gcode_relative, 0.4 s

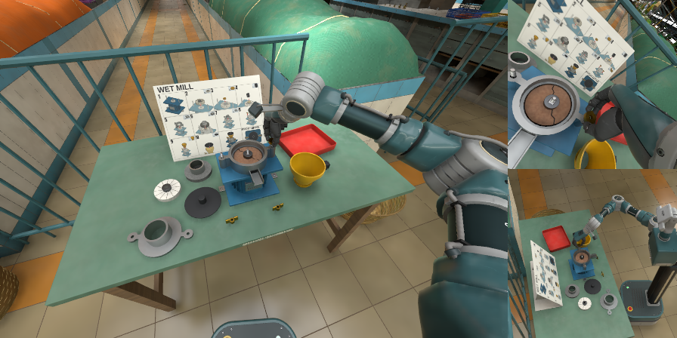R 604 -95 192, 0 0 -100, 97 24 0, 19, tips 15 29 124, 24 62 125, 6 64 125, -10 43 57, -22 42 52. Base. Head -3 47. Camera 133 -8 572, 67 -4 -74, -6 -100 0

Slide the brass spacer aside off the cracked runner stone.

G91 G1 X0.2 Y0.1 Z-7.0 A0.0 B0.0 C0.0 S4.5
